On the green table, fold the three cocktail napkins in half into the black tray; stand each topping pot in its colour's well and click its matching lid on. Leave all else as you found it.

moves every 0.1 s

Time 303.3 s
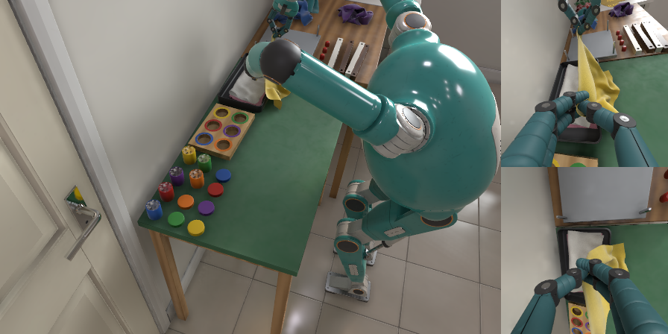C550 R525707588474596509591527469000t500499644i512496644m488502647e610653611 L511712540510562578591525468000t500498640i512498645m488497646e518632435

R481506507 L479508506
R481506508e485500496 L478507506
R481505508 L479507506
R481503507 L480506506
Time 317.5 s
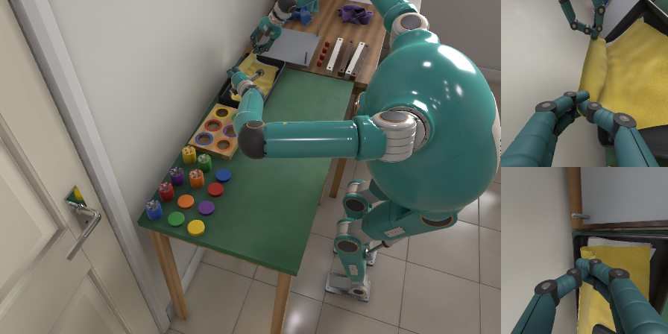C550 R508728597455588516583547471000t500499644i512496644m488502647e603662611 L488726550474533591549586483000t500498641i512499645m488497646e506683426

R487489505 L482496505
R489492504 L485498504500500501500
R491493504 L487498503
R495496503 L492498502
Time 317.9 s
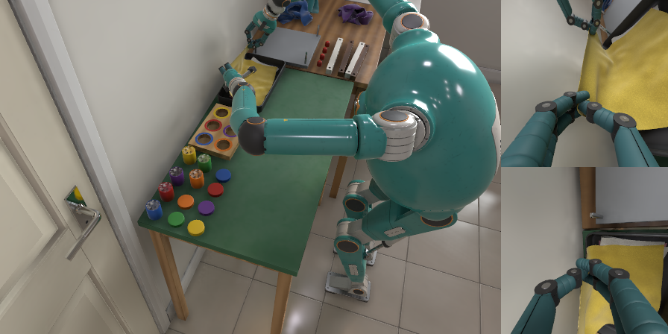C550 R503724599455588516583547471000t500499644i512496644m488502647e600661610 L481725552474532591548586483000t500498641i512499645m488497646e506682428

L497499500
R503502500 L501501499
R505504499 L502503498
R507506499 L504504497
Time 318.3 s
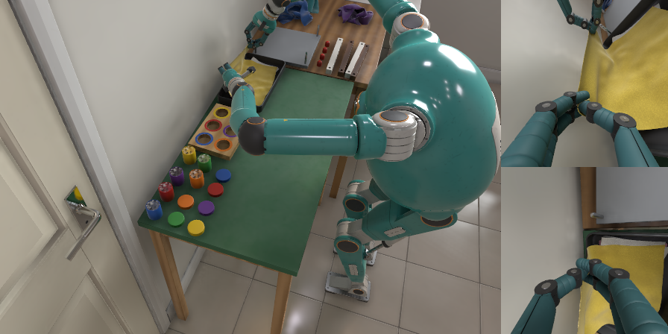C550 R503725598455588516583547471000t500499644i512496644m488502647e600661610 L481725552474532591548586483000t500498641i512499645m488497646e506683429

R508508499500500499500 L505504497
R509509498 L506505497
R510509498 L507505497
R511510497 L507505496
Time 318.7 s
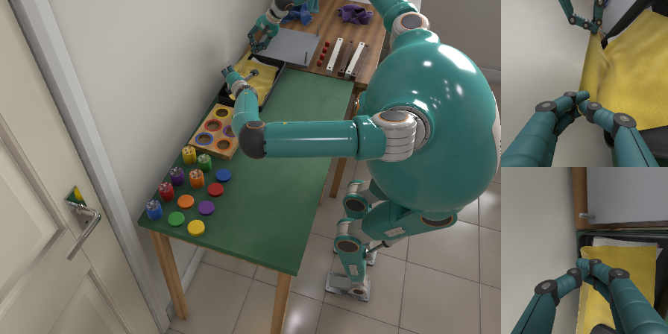C550 R507728597456588516584547471000t500499644i512496644m488502647e602662611 L484727551474532591548586483000t500498641i512499645m488497646e506685427

R512510497 L508505496
R513510496 L509505496500499500500
R513510496 L509505495
R513510496 L509504495500500500500
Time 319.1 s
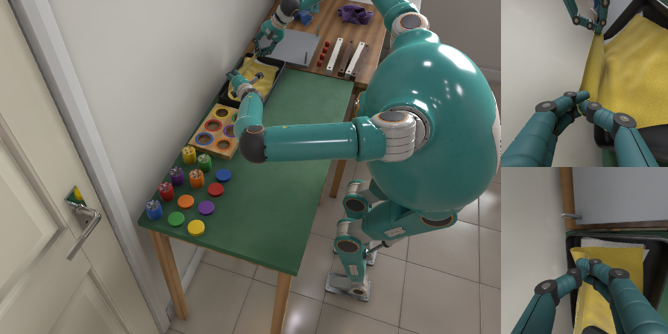C550 R512732595456588516584547471000t500499644i512496644m488502647e605663612 L489730550473532591548586484000t500498641i512499645m488497646e507688426

R513510496 L509504495
R512510496 L509504496499500499500
R512510496499501499500 L508504496
R511510496 L508503496e500500497
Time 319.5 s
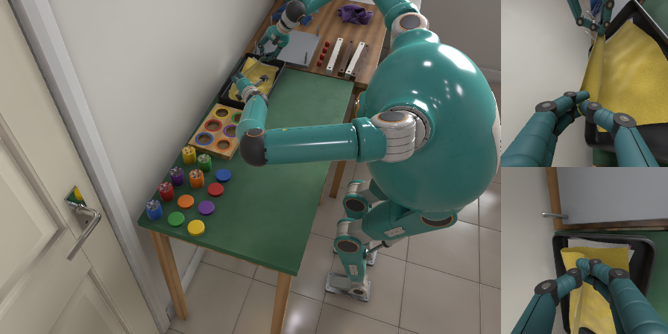C550 R517737593456589515584546471000t500499644i512496644m488502647e608663612 L493732548474533591549585483000t500498641i512499645m488497646e507689424

R511509496500500499500 L508503496e500500497
R510508497500500498500 L508502496500500499500
R509508497 L507502497
R507508497 L505502497
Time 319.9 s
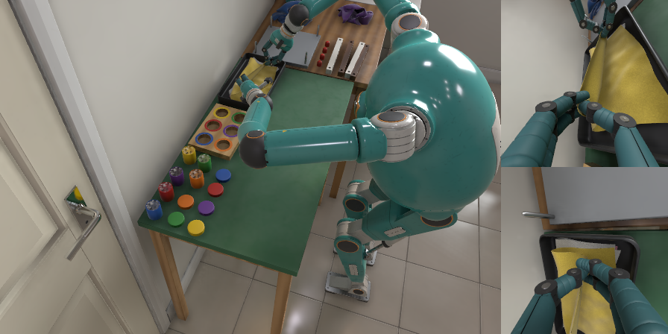C550 R520740592458589515584545470000t500499644i512496644m488502647e609664613 L497733547474534591550585483000t500498641i512499645m488497646e507689423

R506506498500500499500 L504502498
hold
R502502500
L500499499
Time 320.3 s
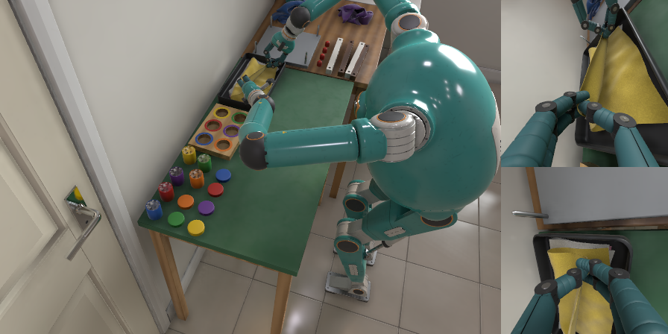C550 R522742591459590515585544470000t500499644i512496644m488502647e609664613 L498734546474534591550585483000t500498641i512499645m488497646e507690423

hold
hold
hold
R501500500499500500500t500527480i500482489 Lt500479486
Rt500518487i500491493m500484490 Lt500488492i500511493m500514491
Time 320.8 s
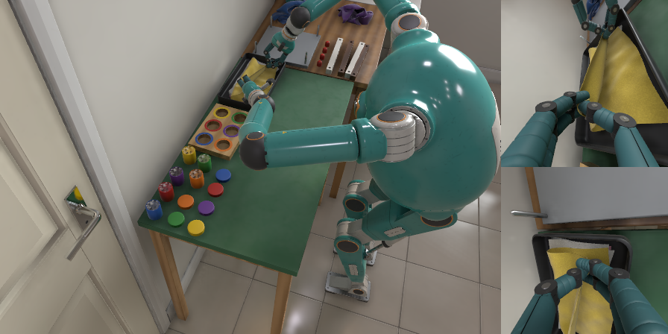C550 R522742591459590514585544470000t500499644i512496644m488502647e609664613 L498734546474534591550585483000t500498641i512499645m488497646e507690423

Rt500497497i500509500m500503497 L500500499t500507501i500495499m500498498
Rt500483501i500521503m500516500 Lt500520504i500483501m500486500
Rt500480502i500522504m500518501 Lt500523505i500481502m500485500
Rt500477504i500527505m500518502 Lt500522505i500483503m500486501
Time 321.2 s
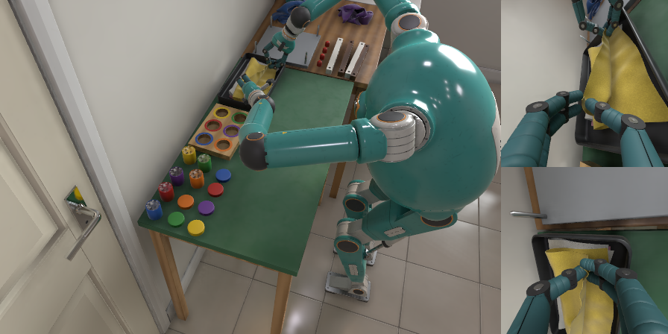C550 R522742591459590514585544470005t500488644i512508645m488513646e610664613 L498734546474534590550585483011t500514644i512486645m488486646e507690422

Rt500487502i500516502m500508501 Lt500508502i500493501m500494501
Rt500497500i500504500m500501500 Lt500501500i500499500
Rt500502500i500498500 Lt500497500m500501500
R500500500t500503500 L501500500
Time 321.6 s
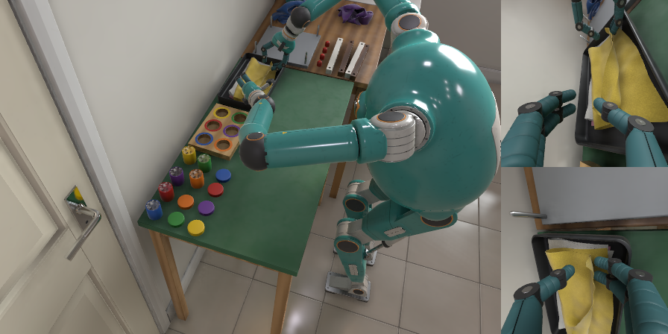C550 R522742591459590514585544470026t500478645i512521646m488520647e610664613 L498734546474534591550585483024t500521646i512480646m488480647e507690422

R501499501i500498500 L502500500i500501500
R502498501 L503500499
R502497500i500499500 L505499498
R502497500 L506499497
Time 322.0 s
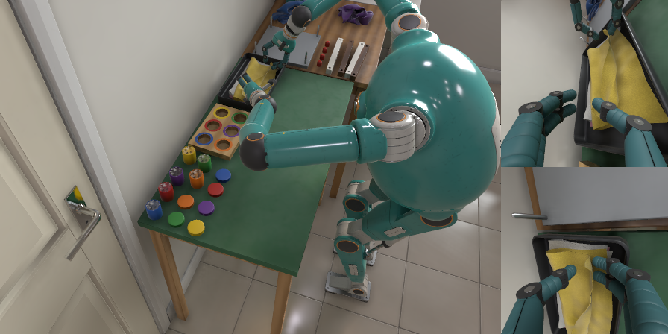C550 R523741591459590514585544470023t500480645i512520646m488520647e611664613 L499733545474534591550585483022t500520646i512481646m488480647e507690422

R503497500 L507499497
R504496500 L509498496
R504495500 L511497495
R505493499 L513497494
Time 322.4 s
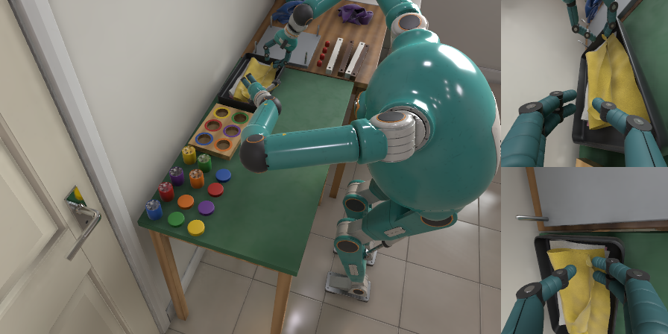C550 R524739591459590514585544470023t500480645i512519646m488520646e612663613 L503733544474534591550585483022t500520646i512481646m488480647e507690420

R506491499 L514496493e499495497
R506489499 L514494492
R506487499 L514492492
R506484499 L514490491
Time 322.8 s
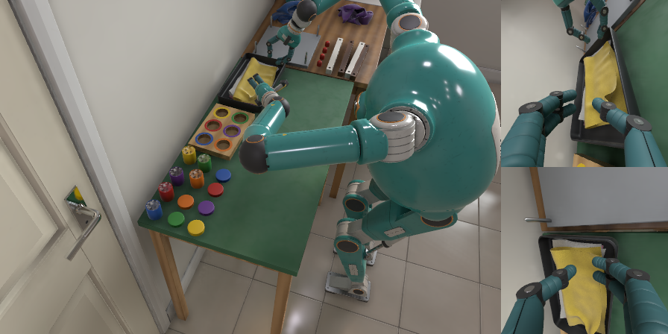C550 R527734591459590514585544470023t500480645i512519646m488520646e616661613 L509730540474534590550585483022t500520646i512481646m488480647e507688418

R506482498 L514487491
R507481498 L512485491
R506480498 L511484492
R505480498 L510483493
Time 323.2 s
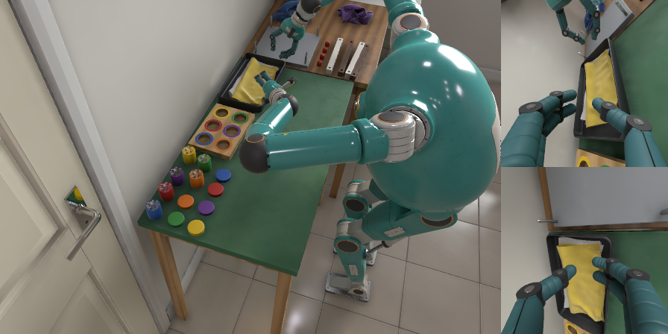C550 R530726590458590514585544470023t500480645i512519646m488520646e620658613 L515724536474534591550585483022t500520646i512481646m488480647e507684415

R504482498 L508484494e499484497
R502490500e502493498 L504490497
R501497500e501495499 L501497499
hold
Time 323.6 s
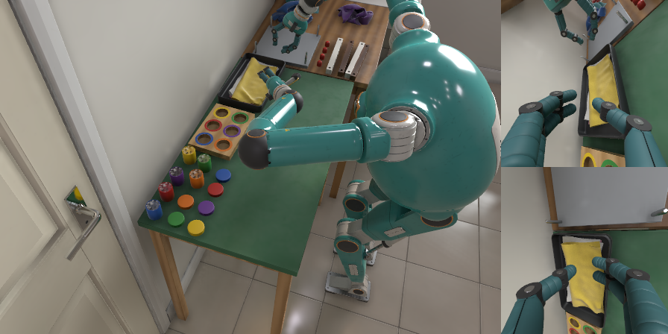C550 R531721589458590514585544470023t500480645i512519646m488520646e622656613 L517720534474534590550585483022t500520646i512481646m488480647e506680414

hold
R499500500t500495500i500505500m500504500 L497499494497502501500t500504500i500496500m500496500
Rt500487500i500513500m500513500 L494498488494503502500t500513500i500488500m500488500
R499499499499500500500t500480500i500521500m500521500 L491498485493504503500t500517500i500483500m500483500
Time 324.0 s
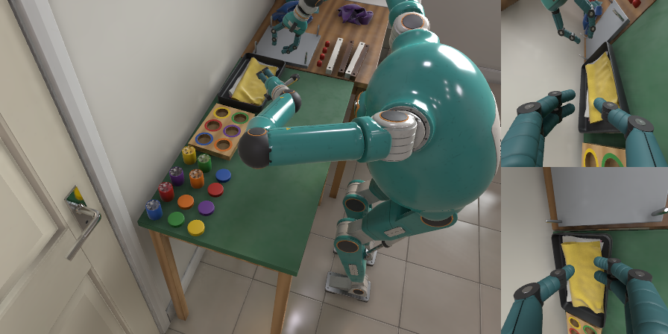C550 R531721589459590514585544470032t500474645i512524646m488524647e621656613 L516719532476537590548585478031t500525646i512477646m488476647e507675412

R499500499t500475500i500525500m500525500 L490498483492505503500
R498500499498500501500t500474500i500527500m500527500 L489498481491506503500
R499500498t500481500 L489497480490507504500
R499499499498500500500 L488497479489507504500
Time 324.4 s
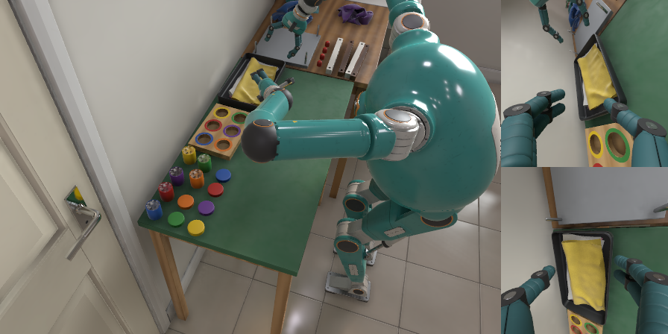C550 R530721589458590512584544469092t500445646i512554647m488554647e622656613 L511719524481547586541583463057t500537646i512464646m488464647e509662406

R499499499498500500500 L487498478488507504500
R498500498498500501500i500502500 L486498476488507504500
R498500498 L486498475488507505500
R499499498498500500500 L485498474487508505500
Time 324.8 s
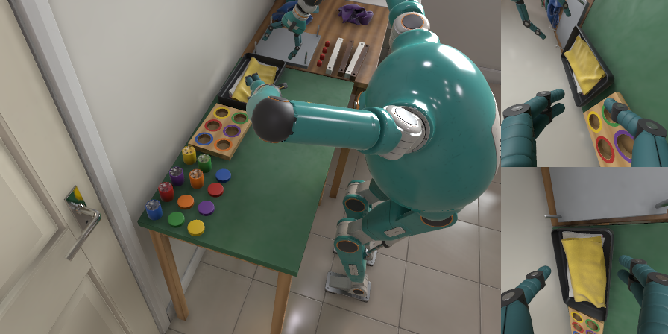C550 R529721588457590510584543468099t500441646i512558647m488557647e621656613 L506718513486560578531578445057t500538646i512463646m488463647e515643404

R499499498498500500500 L485499475486508504500
R499500499498500501500 L487498481489506504500
R499500500 L491499488493504503500
L494500491495503502500
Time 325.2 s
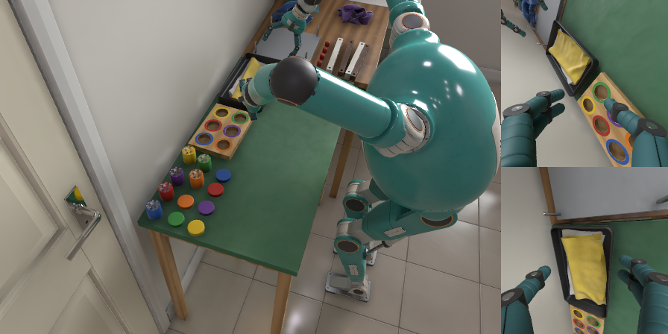C550 R529721587457590507584543467100t500441646i512558647m488557647e622656613 L500717504489571570520570432057t500538646i512463646m488463647e523626411

R499499499 L494500491495502502500e506491505
R499500499499500500500 L495500492495503501500e503496499
R499500499 L494500490494503502500e502499496
R499500499498500500500 L489500483491505503500e503498493
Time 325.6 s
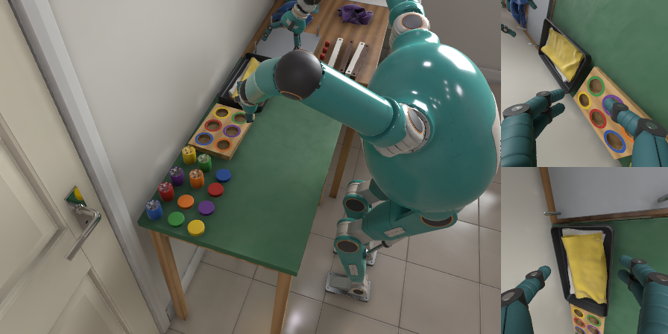C550 R529721587457590506584543466100t500441646i512558647m488557647e622656613 L498717500490575565516566426057t500538646i512463646m488463647e525624411

R498499498 L483499475487508505500e504497491
R498499498498500501500 L480499470485509506500e504497492
R498499498497500501500 L480500470485509506500e503498494
R498500498 L480500470485509506500e500502492
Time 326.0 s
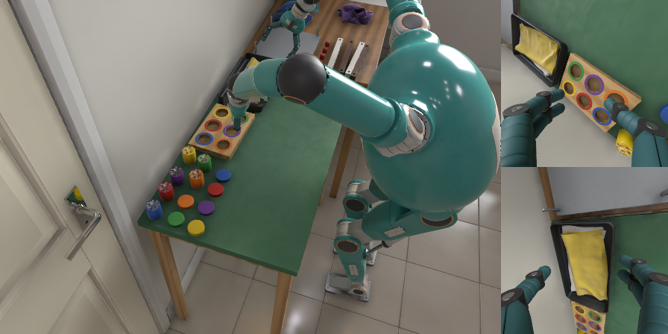C550 R528720586456590503584542465100t500441646i512558647m488557647e622656613 L490717488491586550501550413057t500538646i512463646m488463647e526623408

R498500498498500501500 L480499470487508505500e498507488
R498500498497500501500 L479500469490506504500e497512482
R498499498497500500500 L479501469492505503500e496517478
R497498498497500500500 L478501469493504503500e496518477
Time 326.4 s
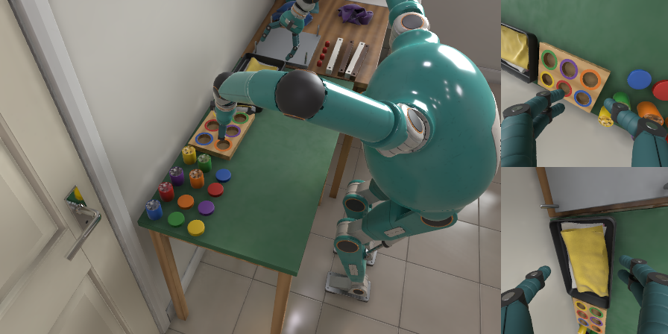C550 R527720585455589500583542463100t500441646i512558647m488557647e622657613 L481717474489593536489535407057t500538646i512463646m488463647e525628400

R497499498497500501500 L477503469494503503500e496519479
R498500498498500501500 L477503469494503502500e496520481
R499500498498500500500 L478504469494503502500e497520482
R498499497497500501500 L477503470495504503500e497519485
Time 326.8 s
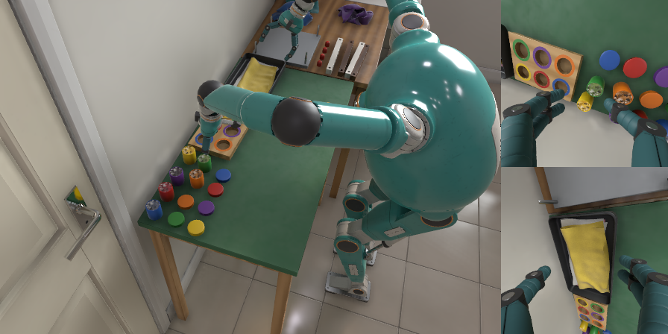C550 R526720584454589496583541462100t500441646i512558647m488557647e621657613 L471718460488595528483526405057t500538646i512463646m488463647e523637391

R498499497497500501500 L477504470494504502500e497518488
R498500498 L477505471494503502500e497516491
R497499498498500501500 L477505472494503503500e497513494
R498500498497500501500 L478506472494503502500e497509498
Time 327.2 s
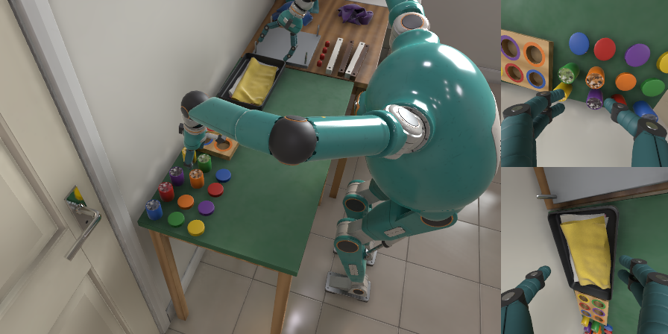C550 R525719583453588493582541460100t500441646i512558647m488557647e621657613 L460720447485597521477517404057t500538646i512463646m488463647e522644387

R499500499497500500500 L479506474495503502500e497505501
R498499499498500500500 L480506476495503502500
R498499498498500501500 L480507477495503502500
R498500498498500501500 L481507478495503502500
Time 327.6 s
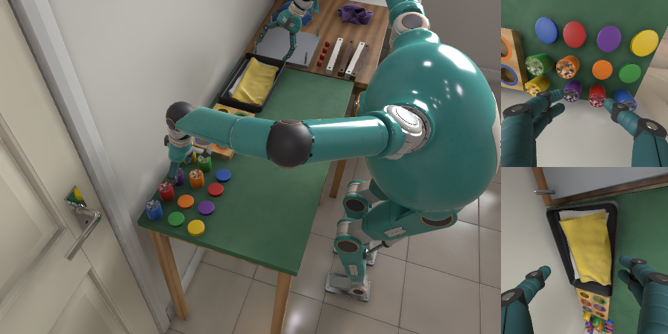C550 R524719582452587490582540459100t500441646i512558647m488557647e621657613 L451723436484598514472509404057t500538646i512463646m488463647e520647388

R498500499498500500500 L481506479495503503500
R498500498498500500500 L482506481495503502500
R499500498498499501500 L483507482496503502500
R499499499498499501500 L485508484
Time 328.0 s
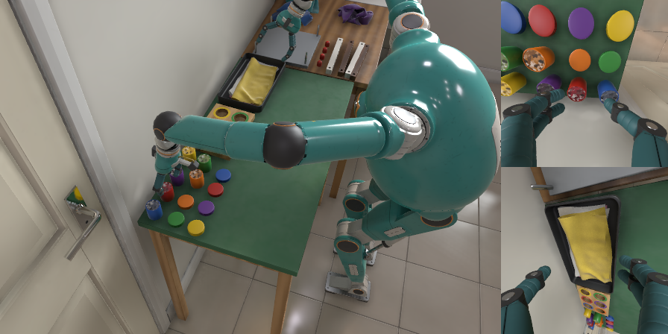C550 R523719581452587487582539458100t500441646i512558647m488557647e621657613 L443726427482598508467502406057t500538646i512463646m488463647e518650389

R499499499498500500500 L486509485498500501500
L486510487
R499500499499500500500 L487512489
R499500499 L489511490
